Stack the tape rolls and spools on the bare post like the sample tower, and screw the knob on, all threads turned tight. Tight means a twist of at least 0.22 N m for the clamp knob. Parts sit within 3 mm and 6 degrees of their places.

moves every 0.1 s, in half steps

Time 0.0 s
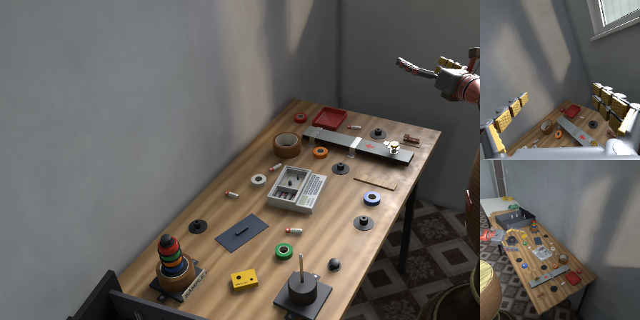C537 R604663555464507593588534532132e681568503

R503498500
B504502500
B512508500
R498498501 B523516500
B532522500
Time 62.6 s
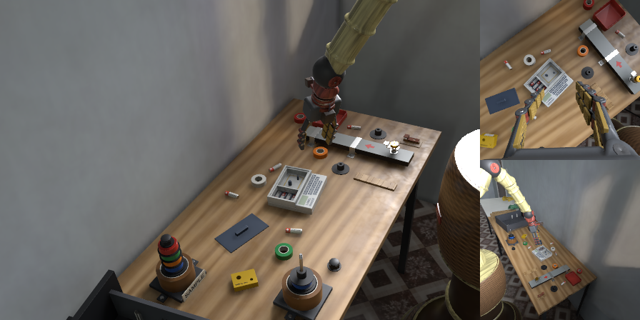C537 R532714550490595529594500533072e598563509

R524516603503540500500
R523520598503540500500
R522526597504536502500
R521534595506530501500
R520546591503524500500
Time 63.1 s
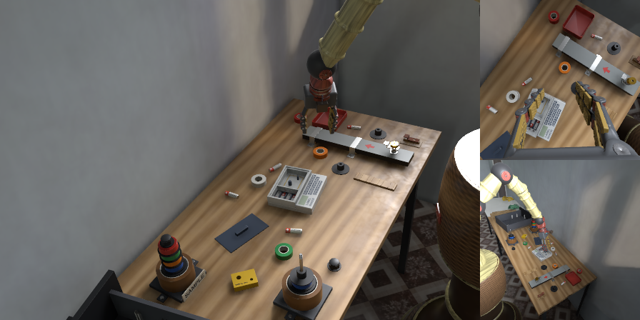C537 R537721577499595532600500502072e593570523

R519560586503518500500
R517574578503514500500
R515584565503512500500
R511588547503508500500
R506586528503504500500
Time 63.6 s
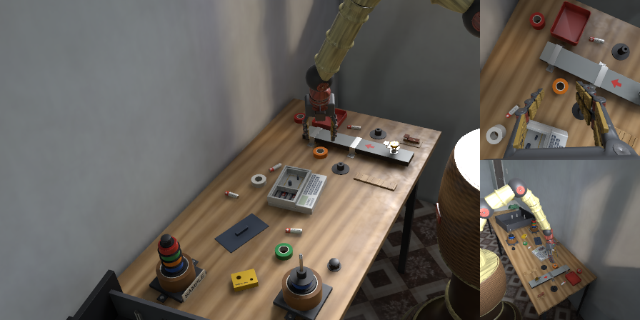C537 R541743595504595532600500490072e585586540

R504568512501502502500
R502548503
R502528499
R500514497
R500504497
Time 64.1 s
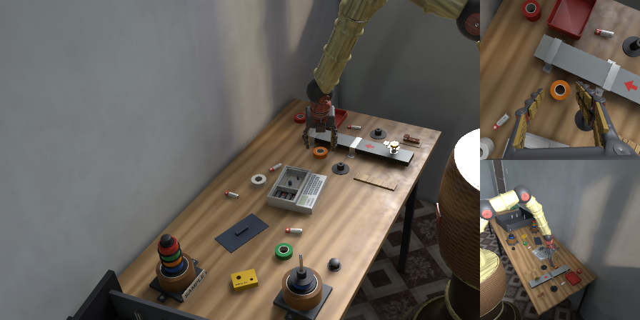C537 R541753596503595532599500490072e581596544

Re482506509
R502498499
hold
hold
Re487504503
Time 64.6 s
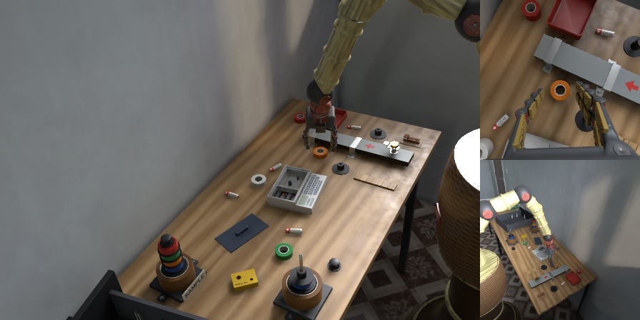C537 R541754596503595532599500490072e580596545

hold
hold
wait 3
R502496496
R501496494
hold
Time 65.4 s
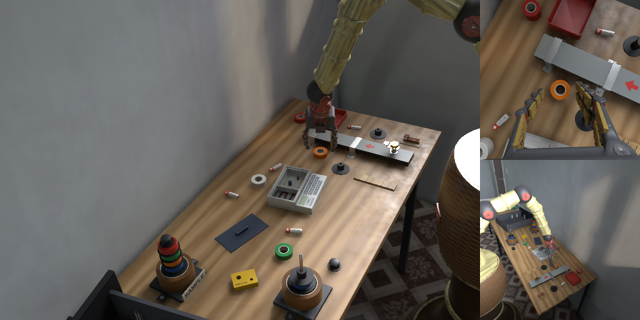C537 R541754596503595532599500490072e580596545

hold
hold
R503506498
R504514499
R503520500
R501520502
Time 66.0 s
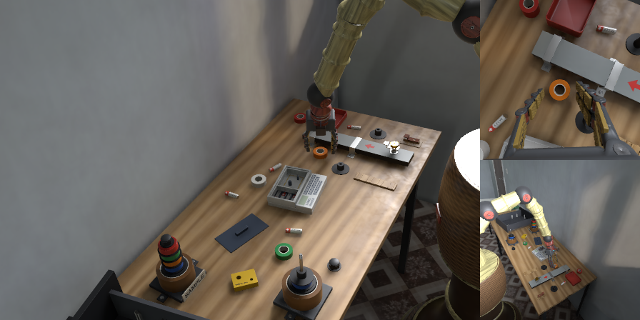C537 R542757596503595532599500490072e579598546

R503514500
R502508499
hold
R503498498
hold
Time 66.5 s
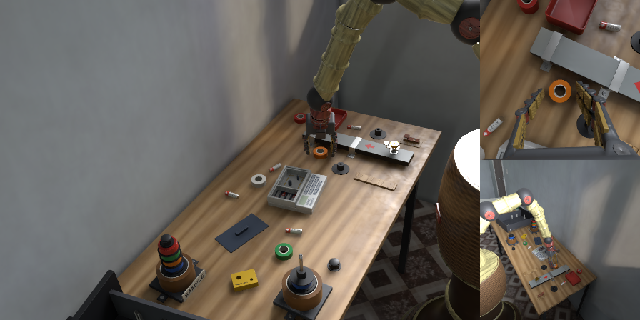C537 R542760596503595532599500490072e578601546

R503496498500500500470
hold
hold
hold
hold
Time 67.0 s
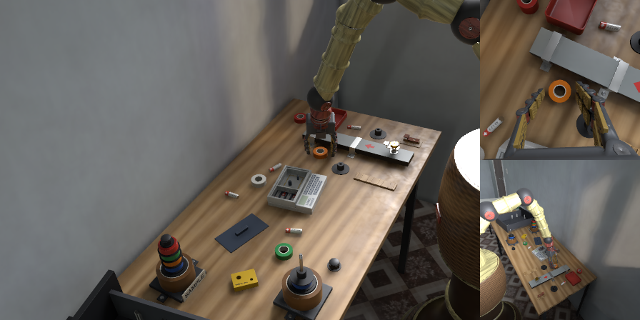C537 R542760596503595532599500490070e578600546

hold
hold
hold
hold
hold
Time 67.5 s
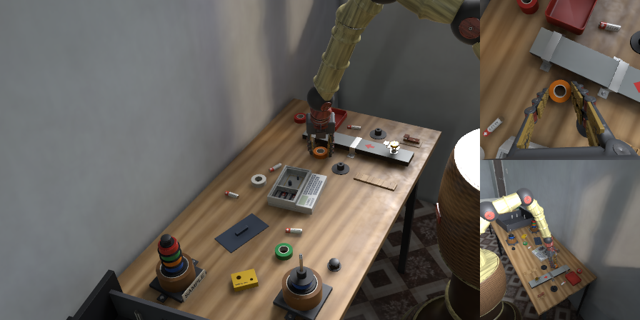C537 R542760596503595532599500490049e578600546

hold
R500498497500500500490
hold
hold
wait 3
R503486498
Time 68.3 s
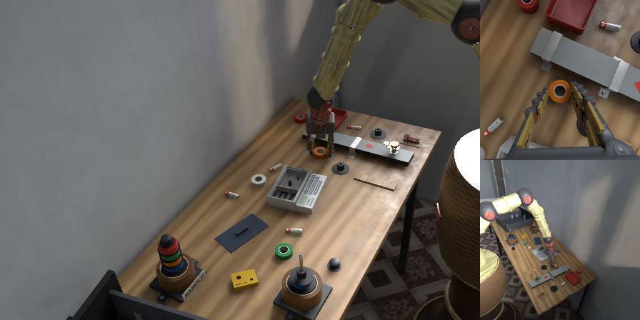C537 R541760596503595532599500490049e578601546

R503470498
R501444494500498500500
R500422487
R497402477502496499500
R495394464502494499500
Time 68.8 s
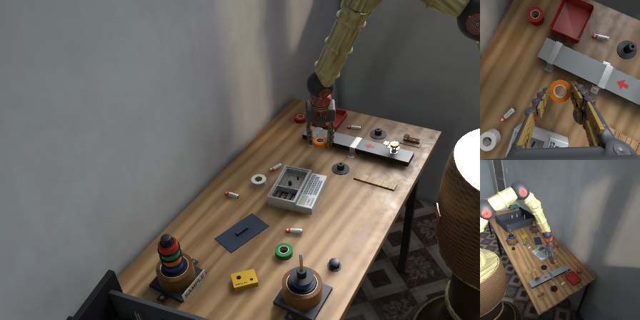C537 R541744594502595533600500492049e584588541

R491398449500492500500
R488406436500490500500
R485418423499486498500
R481430411499482498500
R480444406499476498500
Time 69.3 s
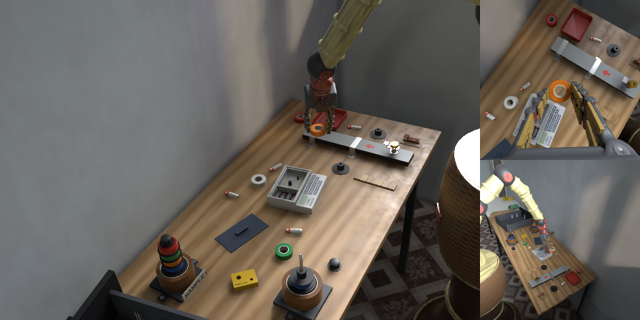C537 R537721576499594533600500503049e593570524

R482456405498468501500
R481466401498462501500
R480474396497460500500
R479480392497460500500
R478486390497460500500
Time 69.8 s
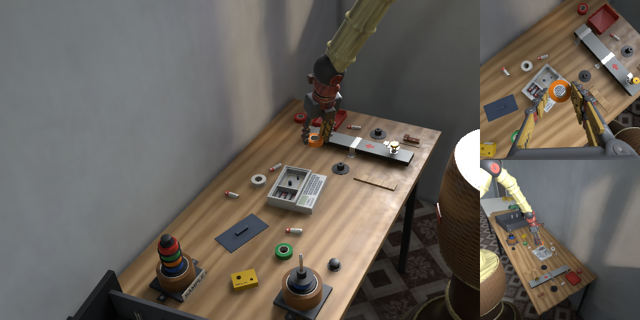C537 R532712549488594531593500536049e599562509

R479492388498462501500
R477496386498462501500
R479498388497462500500
R479498388497462500500
R479498388498462501500
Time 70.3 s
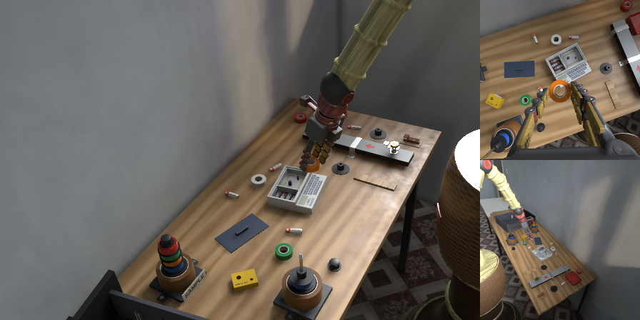C537 R526711518479594525575500566049e601560496

R479498388498462501500
R479498388497462500500
R479500388497462500500
R479500388497464500500
R479500388497464500500
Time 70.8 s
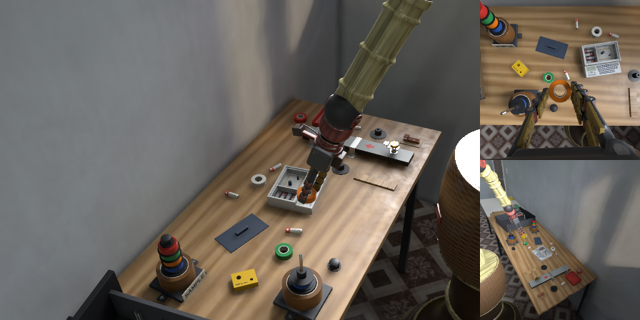C537 R520711488472595516549499587049e600560484

R479498388498464501500
R480498389498464501500
R479500392497464500500
R480506396497464500500
R484520411497472500500
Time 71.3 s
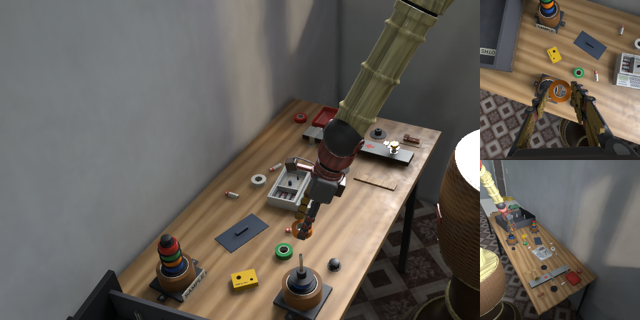C537 R514712458468595507518499598049e597563473

R487536431498482501500
R493556462
R500566487498496501500
R503560500
R504546502
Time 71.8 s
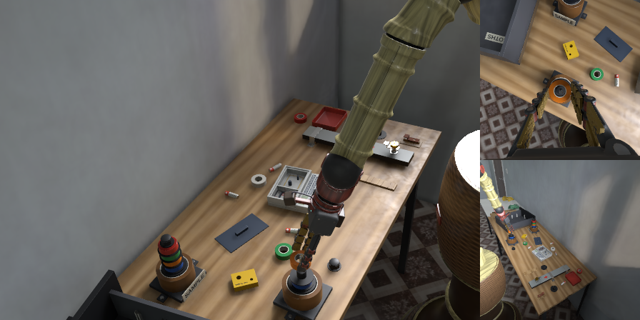C537 R512727448468595503509500600049e587572466

R504530502498500501500
R504516502
hold
R504500502
hold
hold
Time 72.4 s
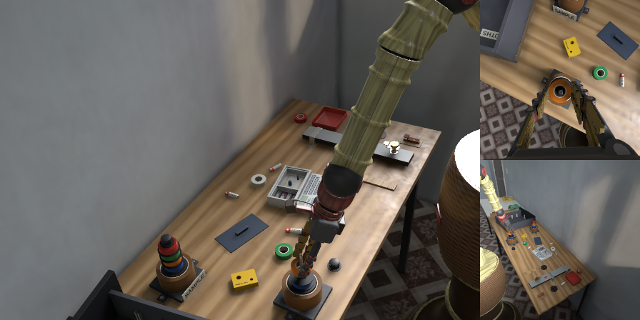C537 R512732448468595503509500600049e585576466

hold
hold
R504496505
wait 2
R502498503
hold
